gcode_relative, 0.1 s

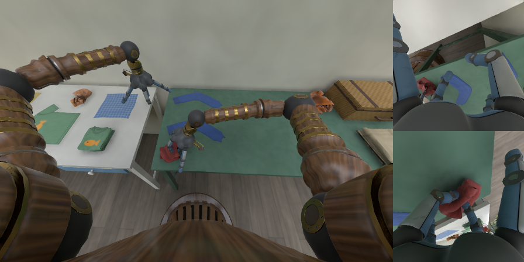R 447 126 832, -13 44 -89, -25 85 46, 11, tips 0 -11 179, 128 0 171, 0 19 180, -124 0 174. L 748 312 964, 0 0 -100, 94 35 0, 51, tips 0 35 179, 146 0 157, 0 -35 179, -146 0 158. Base. Head 0 56. Camera 109 1 1547, 55 0 -83, 1 -100 0

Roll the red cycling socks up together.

T1 G91 G1 X-0.6 Y2.0 Z8.1 A-3.1 B-0.7 C0.0 S0.3
T1 M100 (index) -3.8 0.0 2.2
T1 M100 (ring) 1.4 0.0 0.6
T2 G91 G1 X-0.1 Y0.4 Z-0.1 A0.0 B0.0 C0.0 S50.8
